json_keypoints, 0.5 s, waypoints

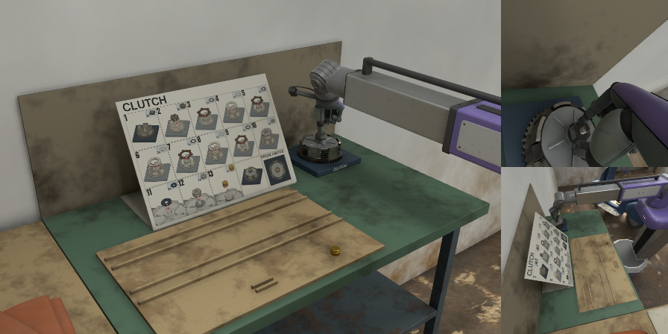R 883 38 84, 1 0 -100, 74 -68 0, 4, tips 13 30 121, 18 65 122, 7 33 70, -8 29 65, -17 31 57. Base. Camera -258 863 656, 80 -42 -44, -46 -89 1
{"arm": {"points": [882.1, 37.6, 204.5, 874.1, 46.0, 84.4, 891.7, 29.8, 84.5], "thumb": [12.8, 29.9, 121.4], "index": [18.3, 65.0, 122.5], "middle": [6.7, 32.7, 70.3], "ring": [-7.6, 28.7, 64.6], "little": [-17.0, 30.8, 56.9]}, "base": [0.0, 0.0, 0.000]}

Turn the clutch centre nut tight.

{"arm": {"points": [882.5, 36.5, 204.3, 877.3, 45.3, 84.3, 888.1, 28.5, 84.3], "thumb": [20.8, 61.9, 106.4], "index": [20.7, 36.4, 111.4], "middle": [6.6, 32.8, 70.3], "ring": [-8.6, 28.7, 62.6], "little": [-16.6, 30.9, 57.5]}, "base": [0.1, 0.0, 0.000]}
